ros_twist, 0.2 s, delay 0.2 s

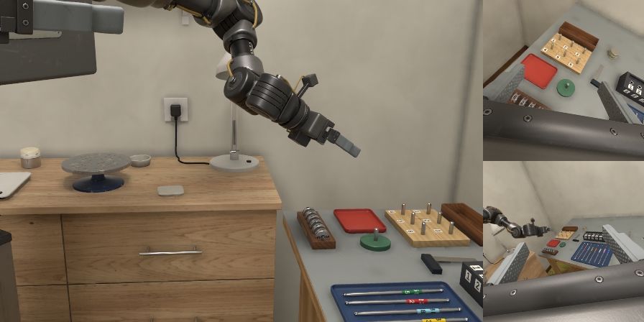R 419 -108 515, 31 95 -7, 94 -31 -11, 110. L 401 600 241, 45 70 -56, 84 -54 1, 110. Camera 786 -427 513, -50 82 -28, 85 52 1

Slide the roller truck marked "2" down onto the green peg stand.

right_twist: {linear: {x: 0.000, y: 0.000, z: 0.000}, angular: {x: 0.00, y: 0.00, z: 0.00}}
right_gripper: {position: 0.110}
left_twist: {linear: {x: -0.034, y: 0.034, z: -0.090}, angular: {x: -0.07, y: 0.00, z: 0.74}}
left_gripper: {position: 0.070}
